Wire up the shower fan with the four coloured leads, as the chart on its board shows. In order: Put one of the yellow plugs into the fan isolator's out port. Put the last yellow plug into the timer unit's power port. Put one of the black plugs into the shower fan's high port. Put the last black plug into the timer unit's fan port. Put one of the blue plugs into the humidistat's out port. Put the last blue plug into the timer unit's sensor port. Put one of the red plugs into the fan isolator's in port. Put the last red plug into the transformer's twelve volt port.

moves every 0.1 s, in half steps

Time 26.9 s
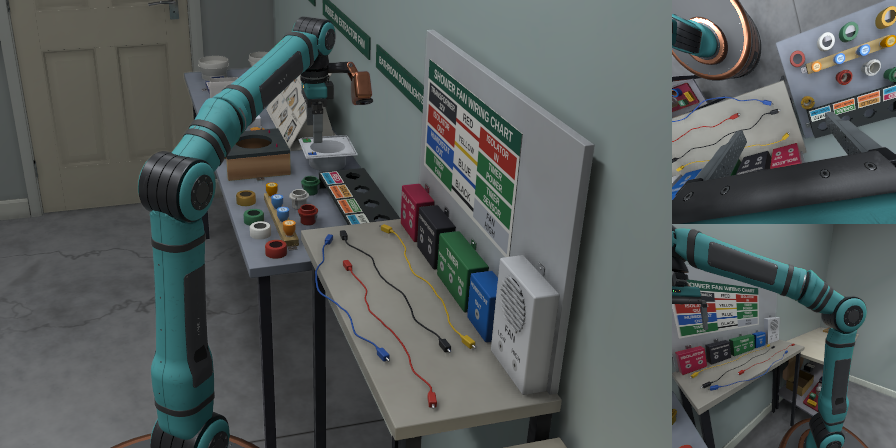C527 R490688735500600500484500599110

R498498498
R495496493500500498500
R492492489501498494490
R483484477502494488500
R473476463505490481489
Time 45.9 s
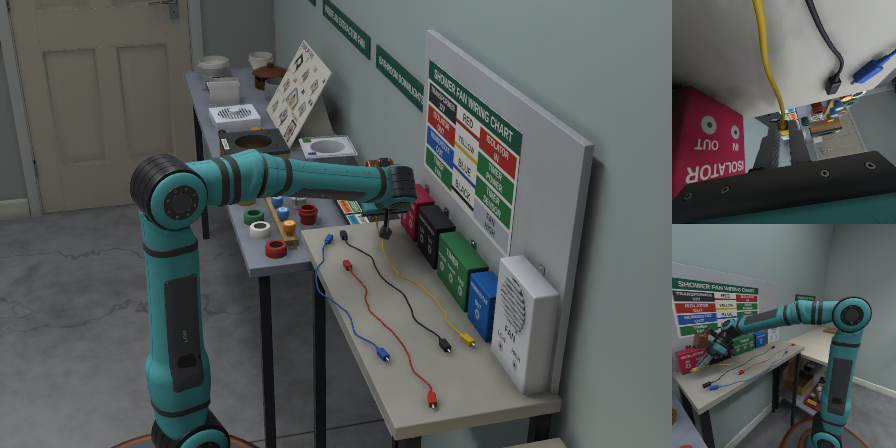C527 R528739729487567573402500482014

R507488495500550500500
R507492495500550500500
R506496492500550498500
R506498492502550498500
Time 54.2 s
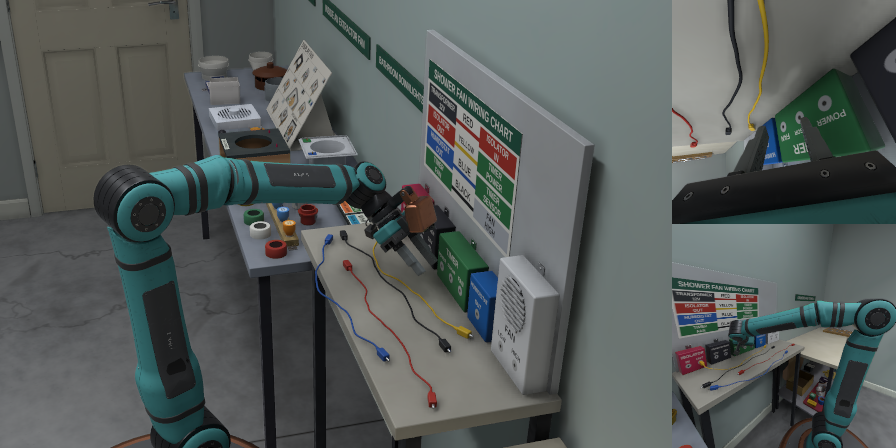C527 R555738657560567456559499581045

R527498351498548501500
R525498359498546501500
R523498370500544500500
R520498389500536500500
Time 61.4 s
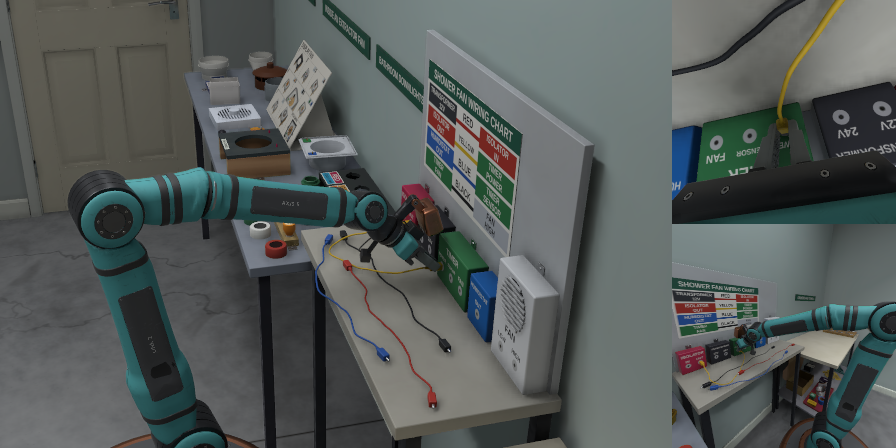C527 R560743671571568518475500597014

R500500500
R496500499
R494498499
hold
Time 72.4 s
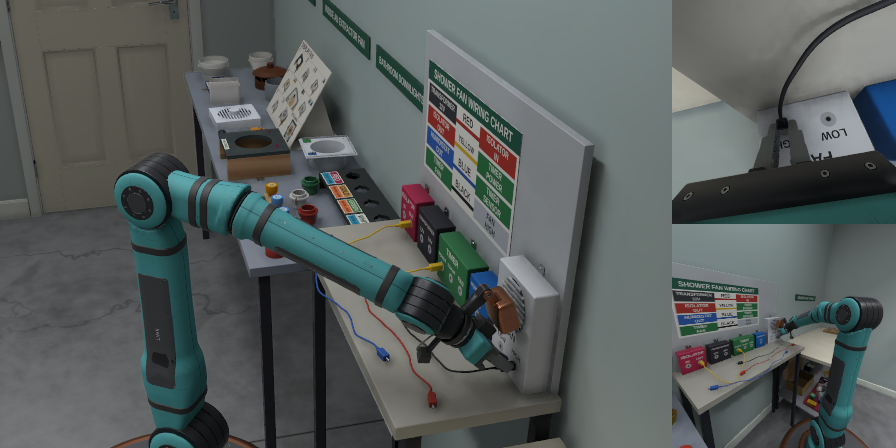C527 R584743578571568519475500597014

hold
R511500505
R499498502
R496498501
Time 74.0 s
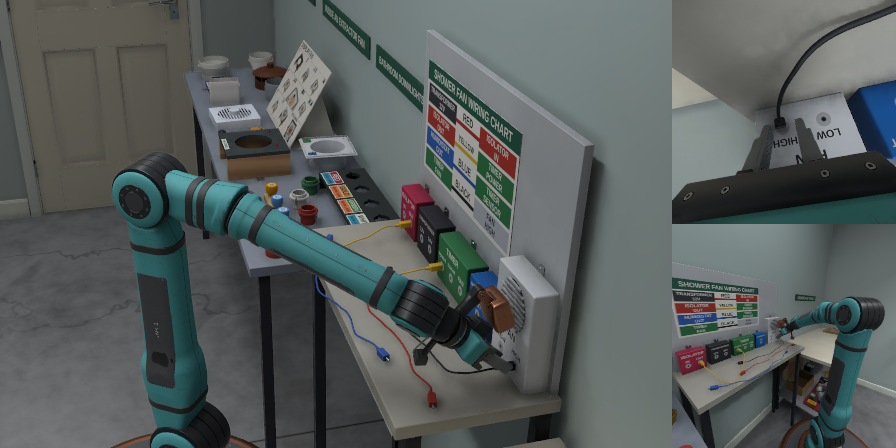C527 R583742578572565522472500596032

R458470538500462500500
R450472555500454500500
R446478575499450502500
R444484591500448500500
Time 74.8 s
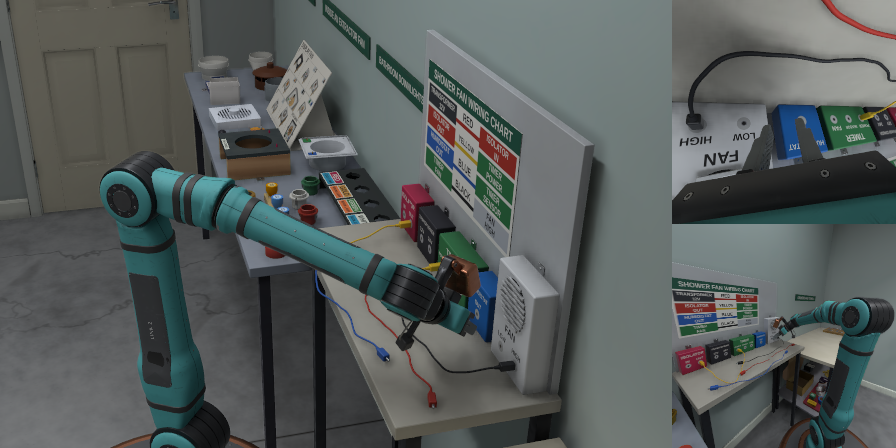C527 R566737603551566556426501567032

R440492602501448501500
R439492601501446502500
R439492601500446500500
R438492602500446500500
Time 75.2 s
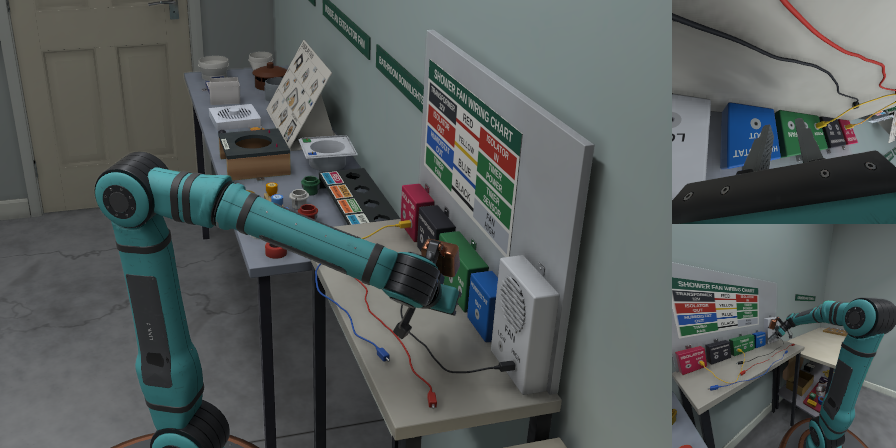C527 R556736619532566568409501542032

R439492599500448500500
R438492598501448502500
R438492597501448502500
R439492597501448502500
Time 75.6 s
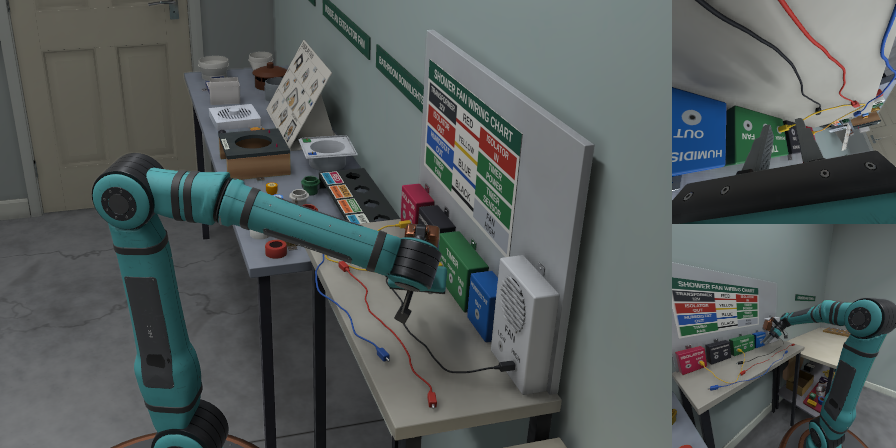C527 R547735635512567574401500515032

R439492597500448500500
R439492596500448500500
R438492593500448500500
R442494587500450502500
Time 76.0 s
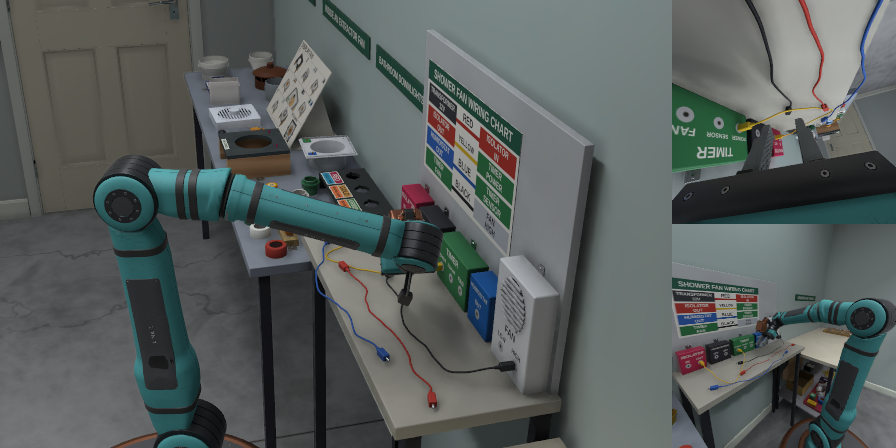C527 R537734650490567574401500487032

R448494577500456502500
R454494565500462502500
R465494551500472500500
R475496535500480500500
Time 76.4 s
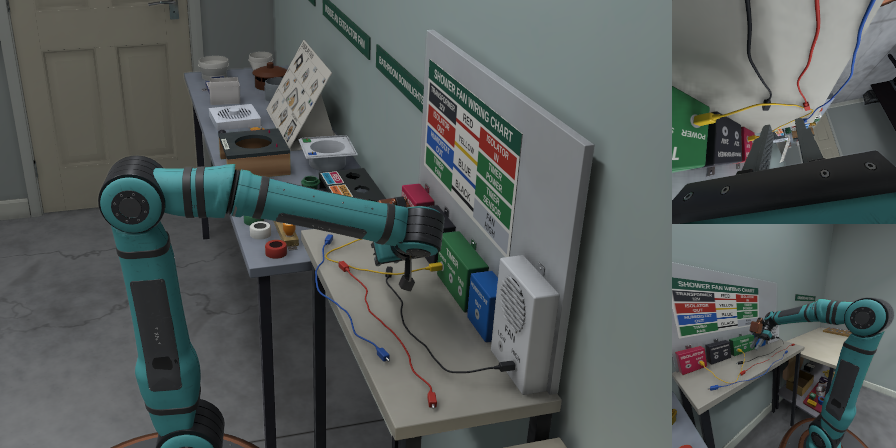C527 R530733661475567570406500467032

R485496520502488501500
hold
hold
R497498501
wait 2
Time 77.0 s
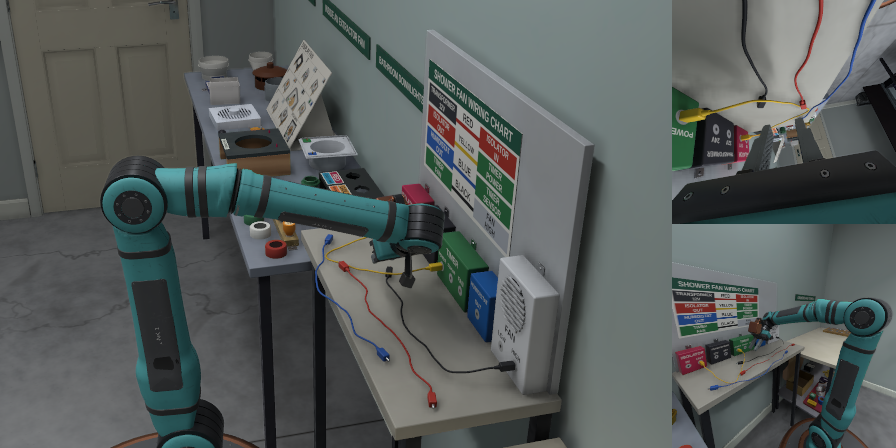C527 R529733663472567569407500463032

R500502506500504500500
R502504512498512499500
R505510526498524499500
R508514535500536500500
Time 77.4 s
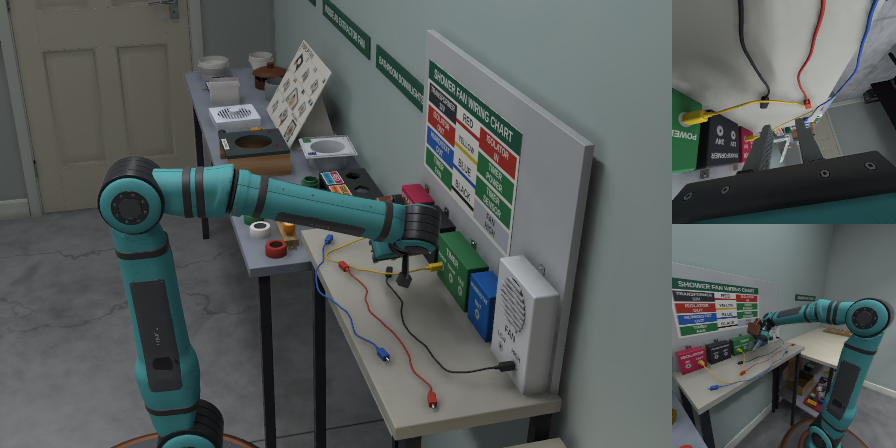C527 R530734665478567571404499470032

R512518546501544498500
R513522549501548498500
R514522550500550498500
R515524549500550500500
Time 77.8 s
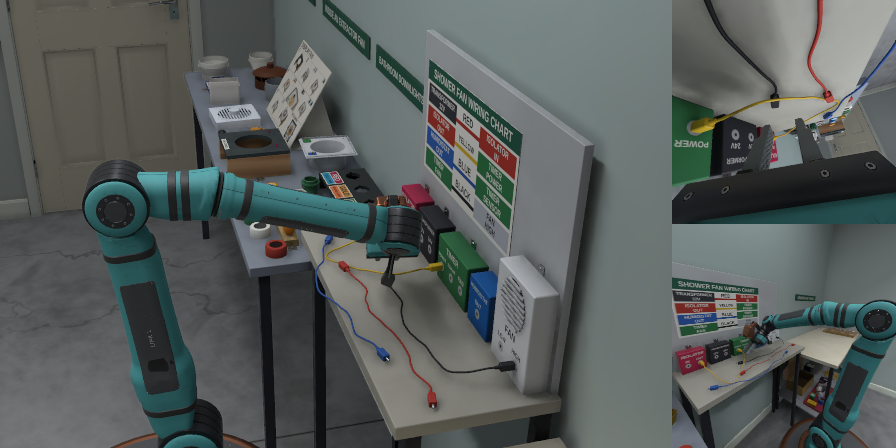C527 R532738673497567574400500496032

R513530543500544500500
R510540536500536498500
R505548524500524498500
R502550516
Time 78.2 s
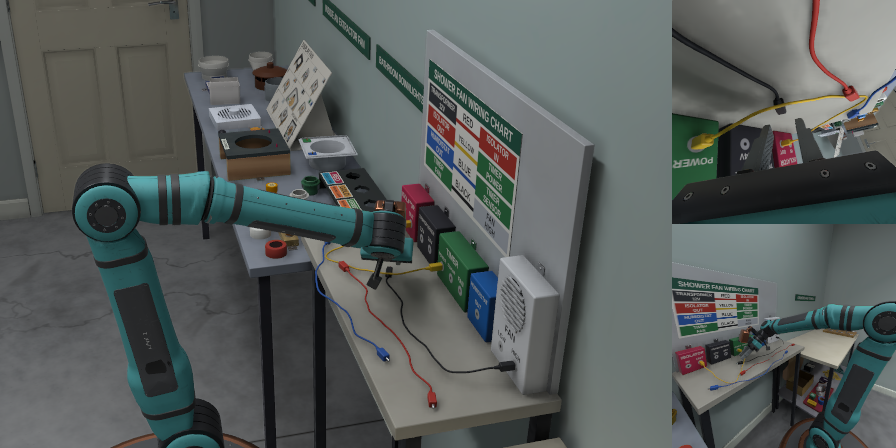C527 R534745679511567573401500515032

R501544508
R501534504
hold
hold
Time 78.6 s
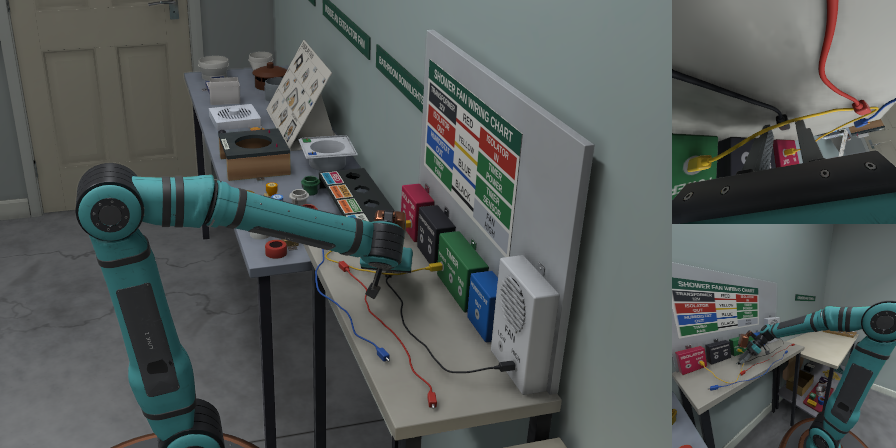C527 R534750679512567573401500516032

R498500500
R498498500500500500468
hold
hold
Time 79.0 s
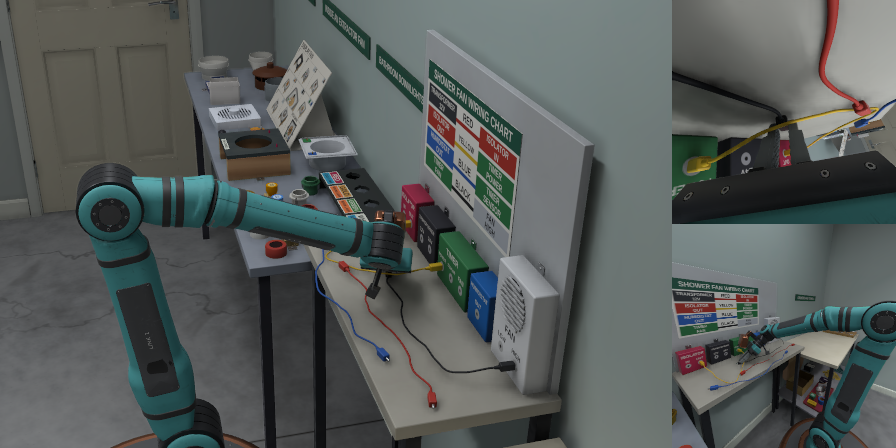C527 R534750679512567573401500516014

R498498498
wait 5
R500498498
hold
hold
R500490498500504500500
R503480495500508500500
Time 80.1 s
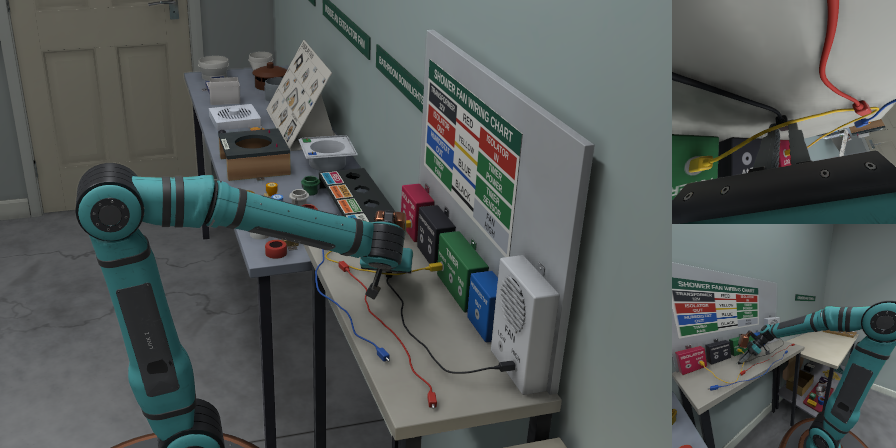C527 R535750679512567573401500517014

R508460488500518500500
R515446481500526500500
R521440471500536500500
R526444463500542498500
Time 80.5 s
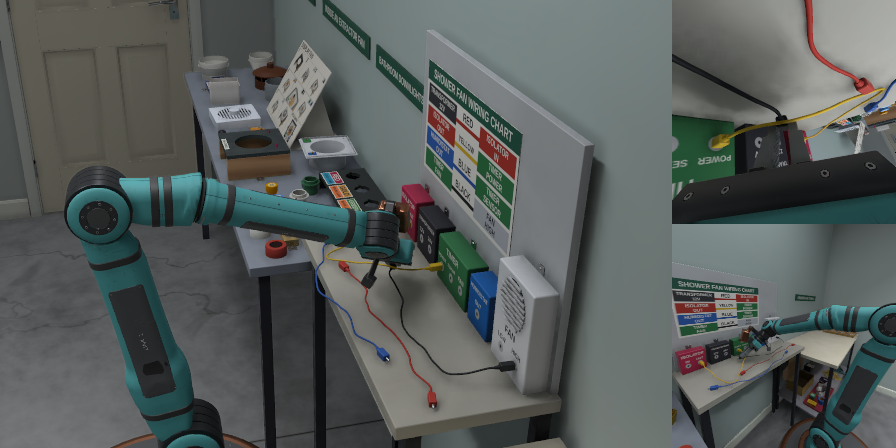C527 R537742676523567570405499531014

R530458453501548498500
R533474445501548497500
R535488441500550500500
R537496437500550500500
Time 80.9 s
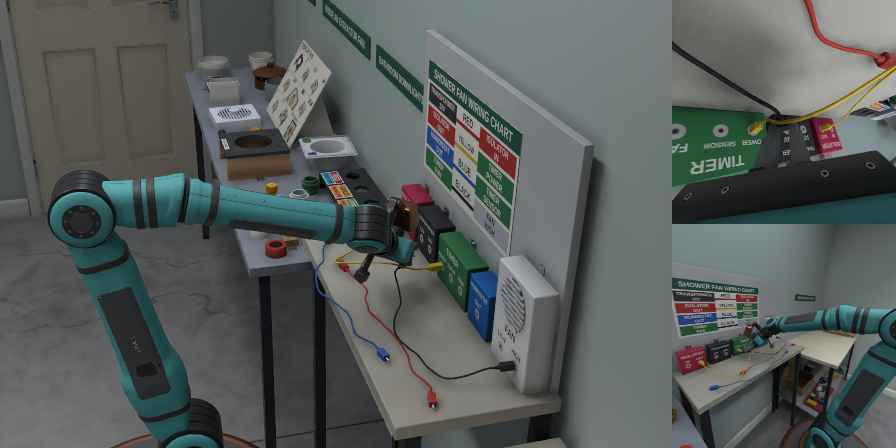C527 R543738668541567562417499555014

R536498436499550498500
R535498435499548498500
R533496433499548498500
R534498434499548499500
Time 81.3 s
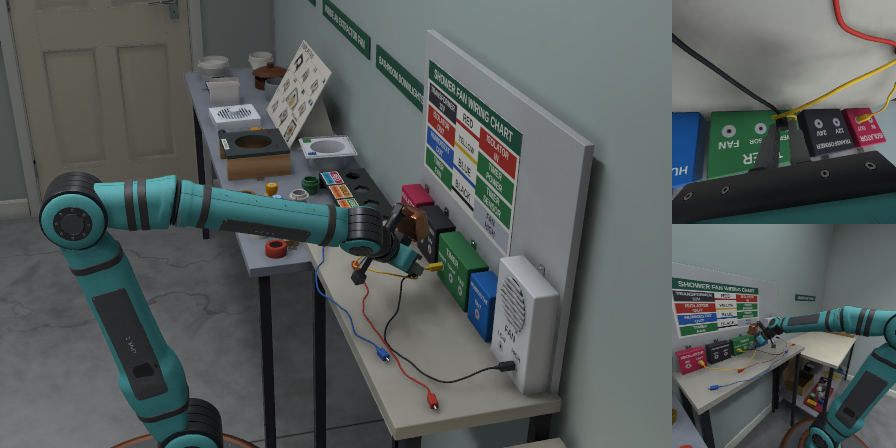C527 R549738657556567549435499576014

R534500434499550499500
R533502437498550499500
R536506442500548500500
R538512453500546500500
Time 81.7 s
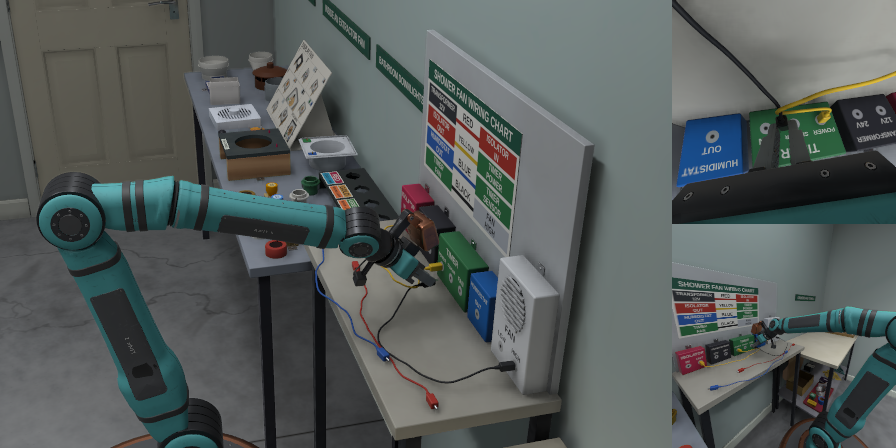C527 R555739647567567532457499590014

R539516464498540499500
R536518476498532499500
R530514488498520499500
R525508495500512500500
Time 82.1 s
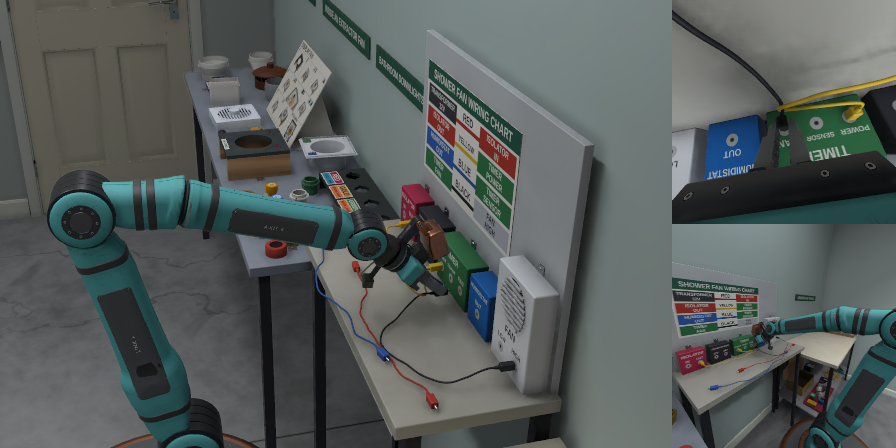C527 R561742644571567520473500596014

hold
hold
hold
hold
R504498499500500498500
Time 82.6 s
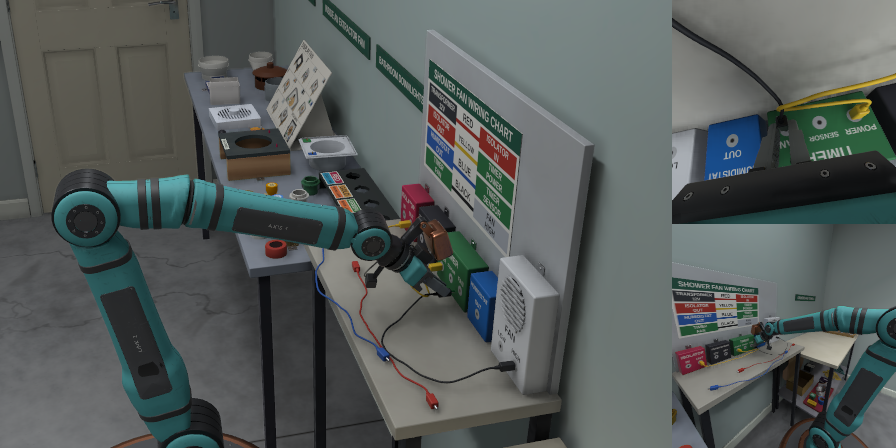C527 R562742644572567519475500597014

R510498501501500496500
R518498503
R520498503
R522498503
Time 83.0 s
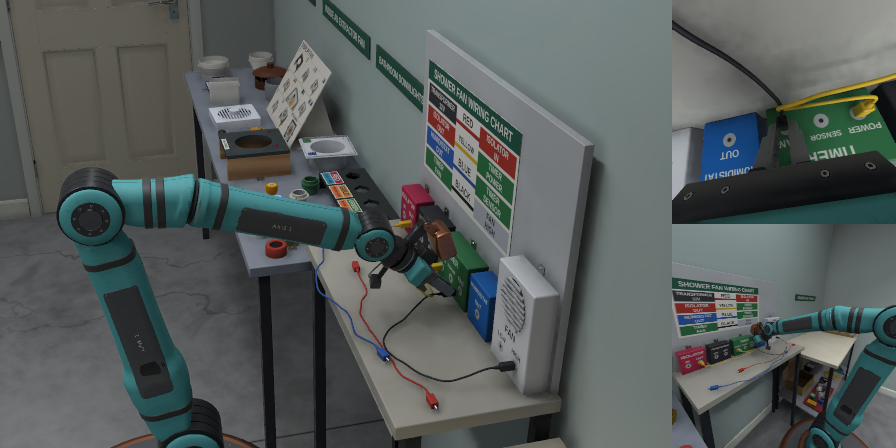C527 R565742644573566519475500597014

R521498505
R523500506
R527502507
R529502507
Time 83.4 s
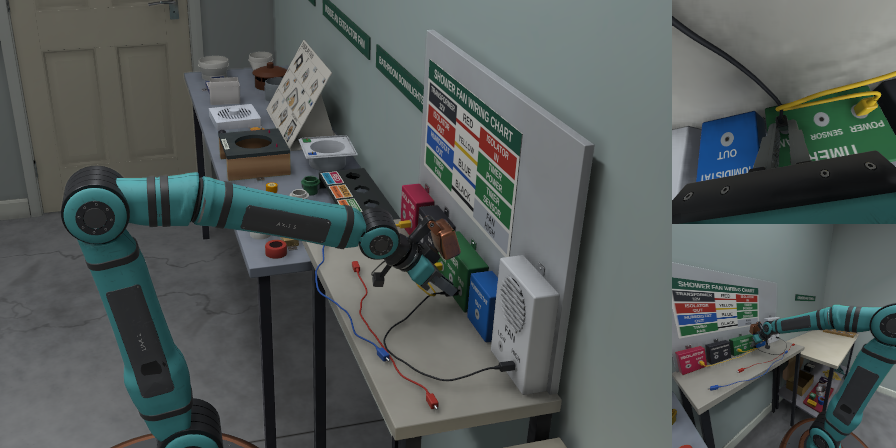C527 R566742644571568519475500597014

R533502507
R535504507
R535504507
hold
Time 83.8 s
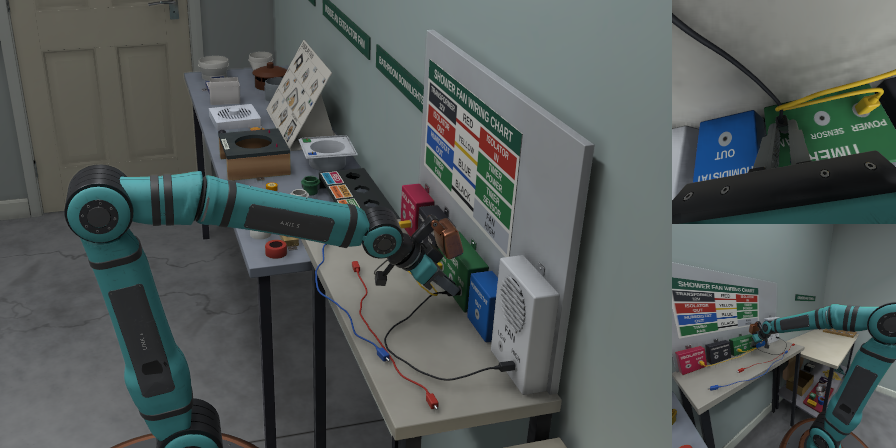C527 R567742645571568519475499597014

hold
R514502503
R500500500
R496500499
R497498497
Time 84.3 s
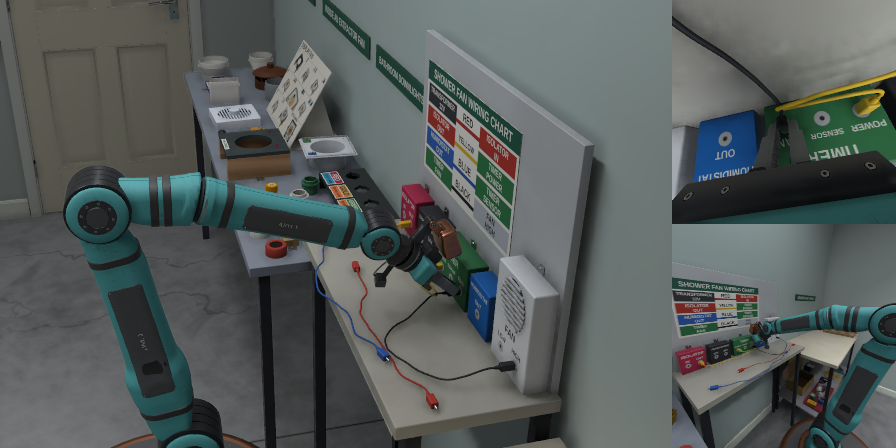C527 R567742645572566519475500597014

R497498497
hold
hold
R497498497500500498518
hold
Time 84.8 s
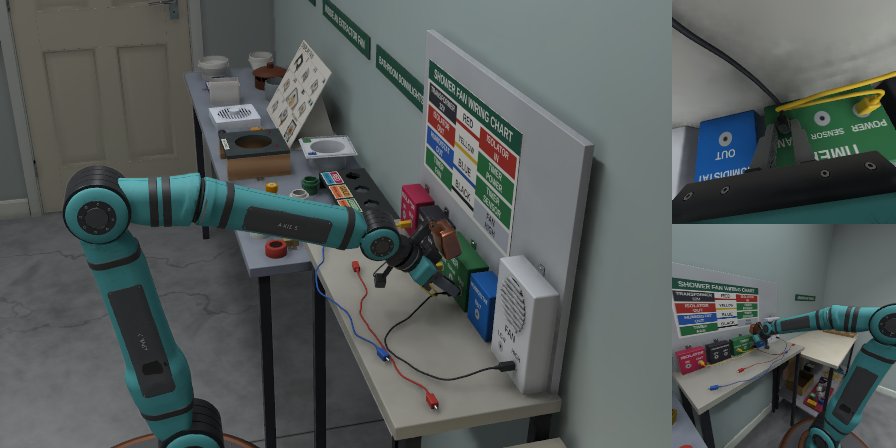C527 R567742644573566519475499597030

R496498499
hold
R496496499498502500500
R491494496498506500500
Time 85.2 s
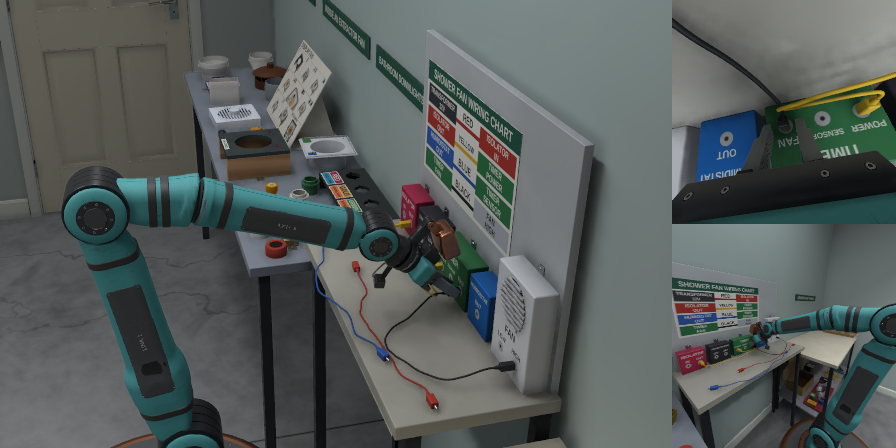C527 R567742644573566519475500597032

R480488489500514500500
R467480482500526500500
R456476476500536500500
R447474470500542500500
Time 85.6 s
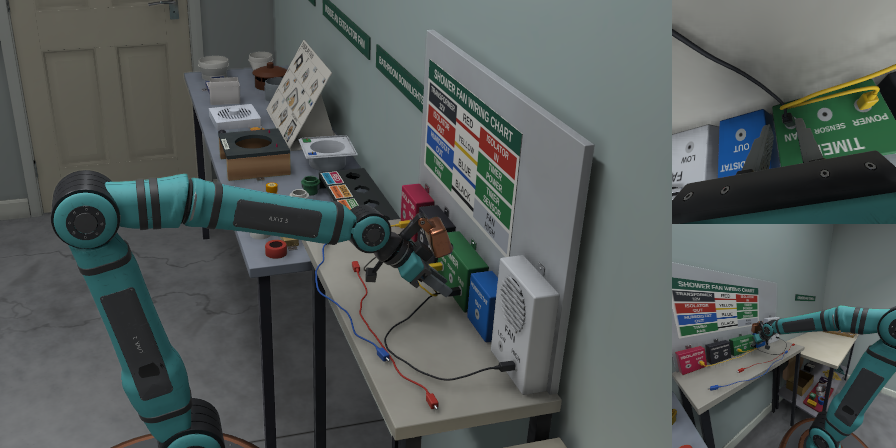C527 R562740642575566508489500599032

R444478464500546500500
R443482460500548500500
R443486457500550500500
R442488457500550500500
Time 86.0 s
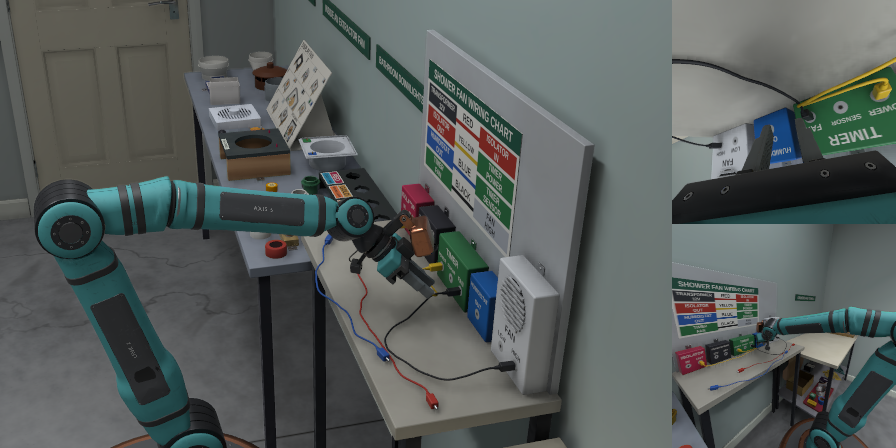C527 R553737635574566488516500599032

R440490459500550500500
R441490459500550500500
R439490458498550501500
R439490458498550501500
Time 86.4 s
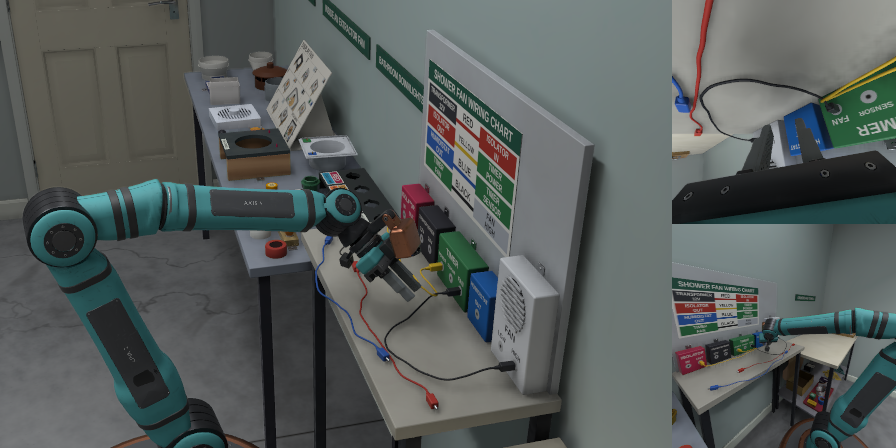C527 R543736629568566469542500591032

R437490459500550500500
R437492460501550502500
R435492462501550502500
R435492462499550503500
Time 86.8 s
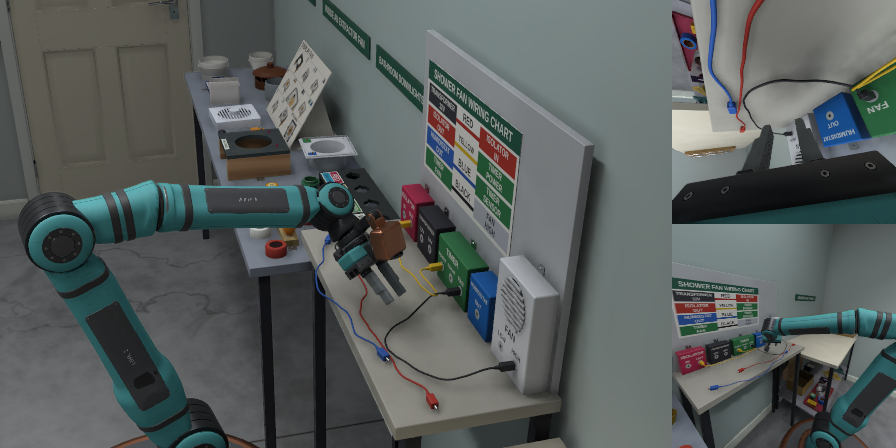C527 R535735623559566454562499578032

R436492462500550503500
R436492463500548503500
R441494466501544501500
R448496472500538503500
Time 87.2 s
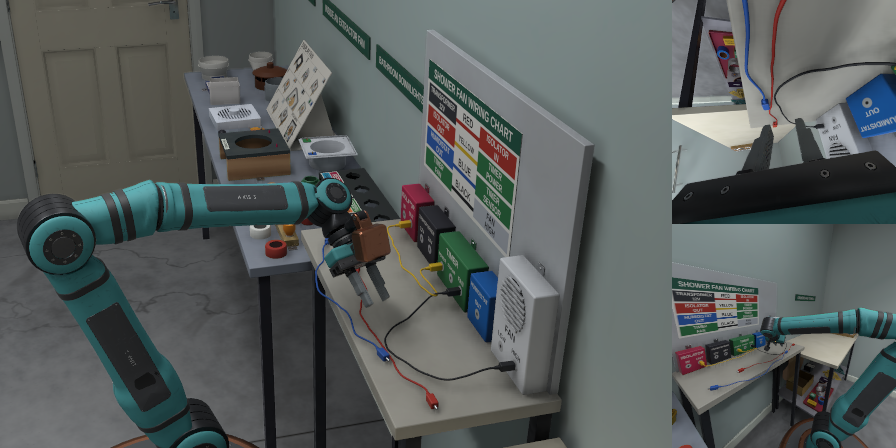C527 R524733616543567439582499557032

R459496478500530503500
R471496486501522503500
R482498492500514500500
hold
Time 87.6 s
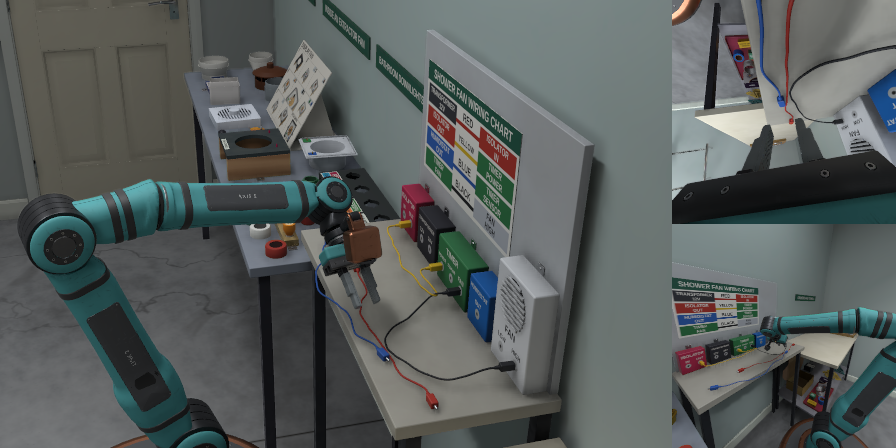C527 R519733614535567434589500546032

R495498497
hold
R498498499
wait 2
R502502492
R507508481
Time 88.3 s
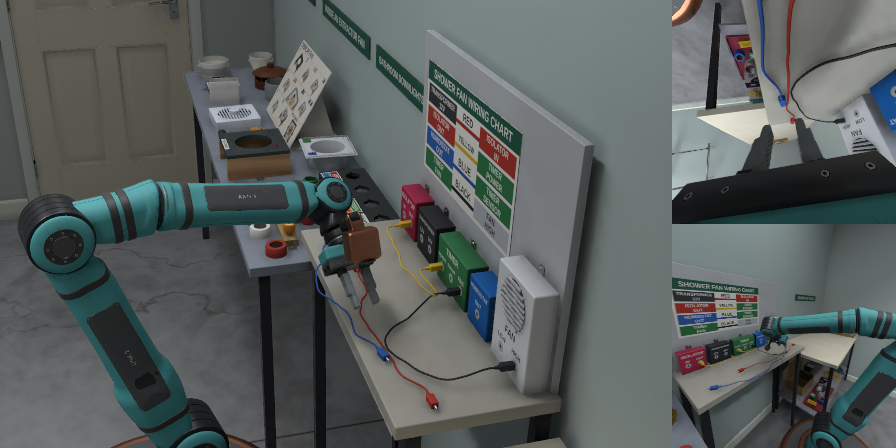C527 R519733614534567434589500546032

R516518463
R525526447
R530534437
R531538435
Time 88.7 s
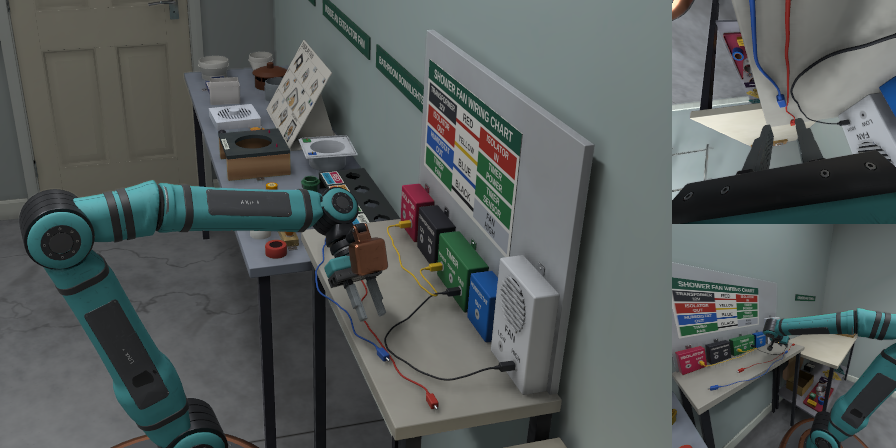C527 R523737606534567434589500546032

R525544446500502500500
R517546462
R510548476
R504544488
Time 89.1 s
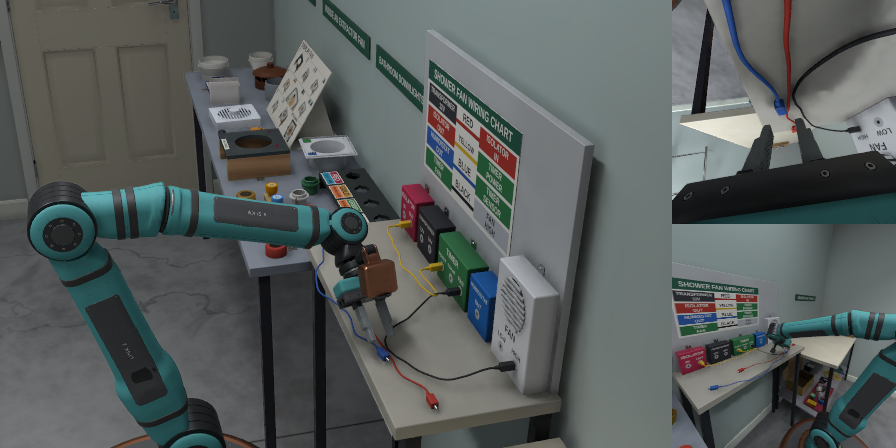C527 R526744599533567434589500545032

R501536494
R499528497
hold
R498506499
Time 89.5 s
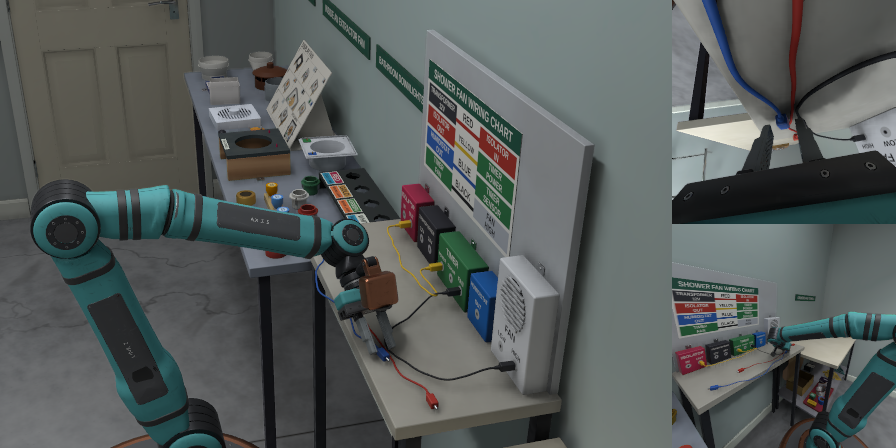C527 R527750598533567434589500545032

hold
R498500499500500500468
hold
hold
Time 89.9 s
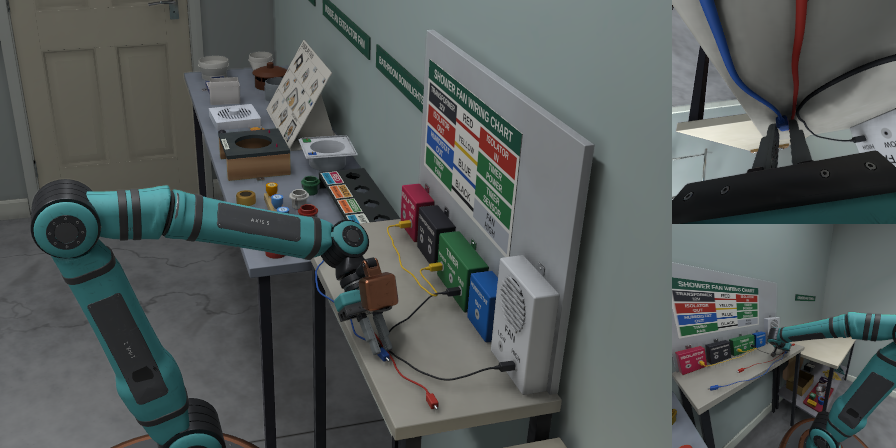C527 R527750598533567434589500545016

hold
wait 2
R501490503500496500500
R505478503500490500500
R514458507500480500500
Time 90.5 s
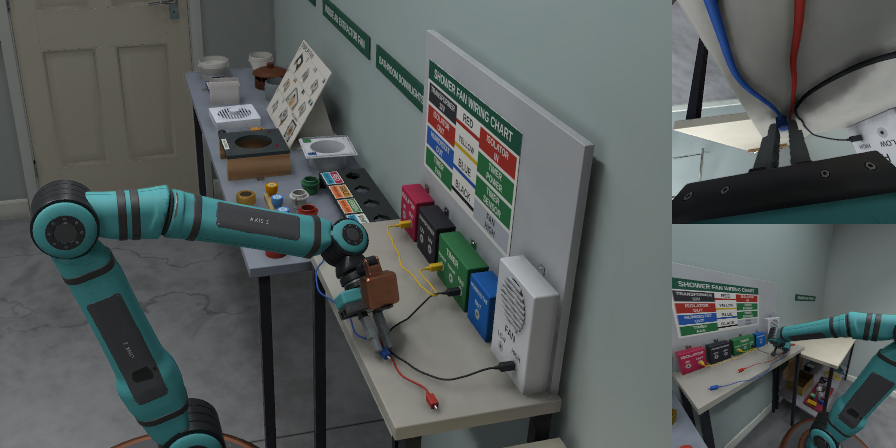C527 R528749598535567435588500547014

R521442511500470500500
R532438516501460498500
R540444520501454498500
R546462522501452498500
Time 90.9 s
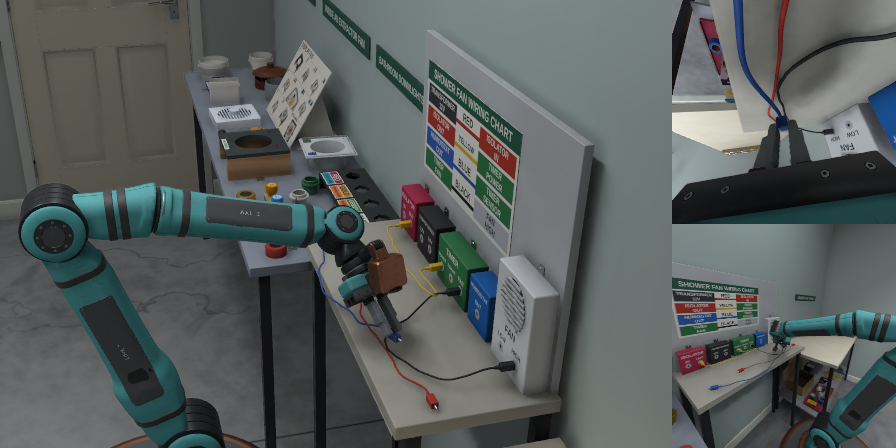C527 R533740601548567444576500565014

R551476525498450499500
R552488529499450499500
R553494529500450497500
R553498529502450499500
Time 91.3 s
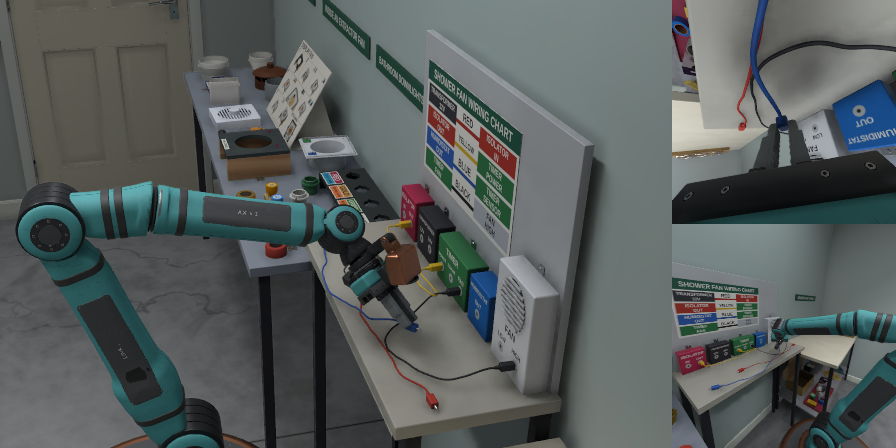C527 R541738605560567456558501581014

R553498529502450499500
R553498528502448499500
R552498529502448499500
R550498530502448499500
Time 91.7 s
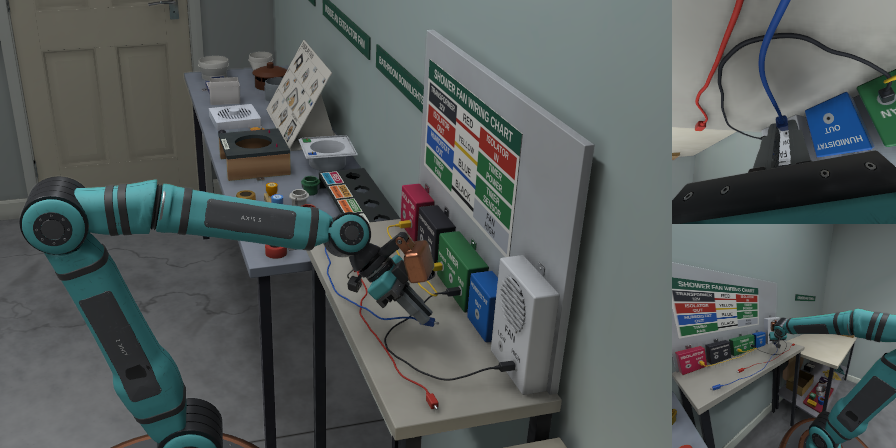C527 R551738610570568478530500596014

R551498531499450498500
R550498530499450498500
R549500531500450498500
R546506528500450500500
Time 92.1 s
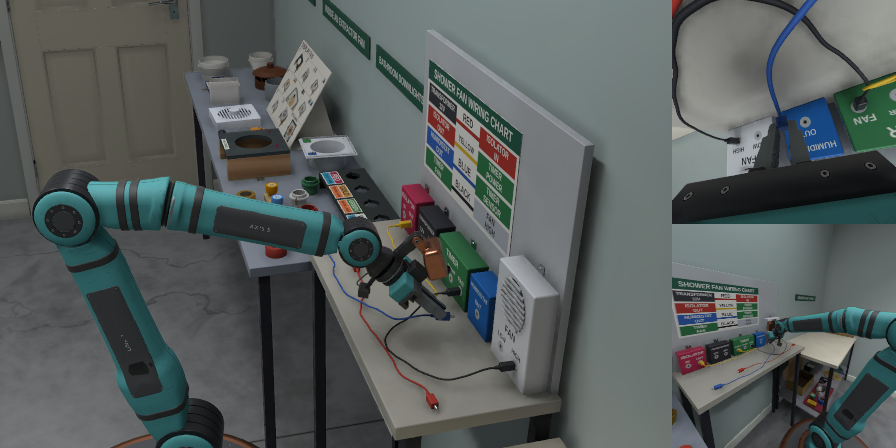C527 R559738615574567498502500600014

R546512527500452500500
R540514526500458498500
R534516523502464498500
R526512518502476498500
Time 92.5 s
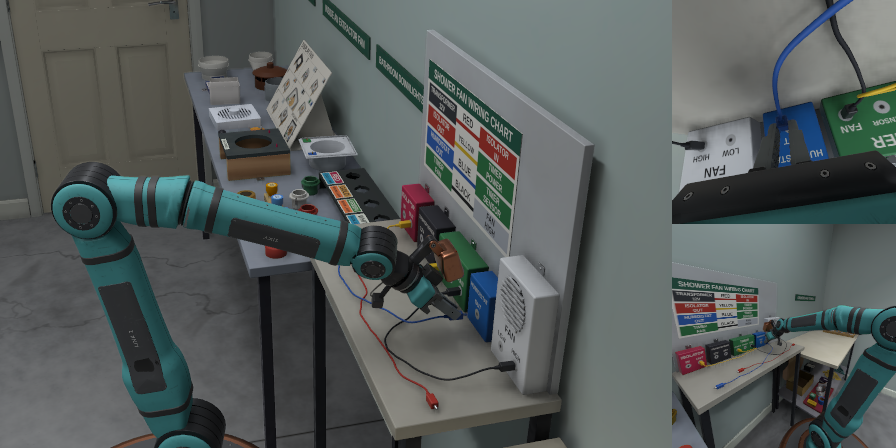C527 R566741619573567515479500598014

R522508512
R515504507500494500500
hold
hold
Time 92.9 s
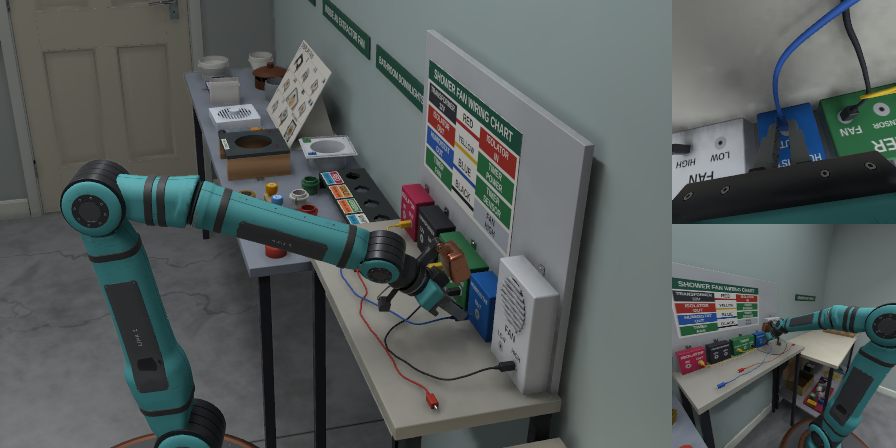C527 R568742620572567518475500597014

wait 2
R502498500500500498500
R508498502501500496500
R514498503
R517498506
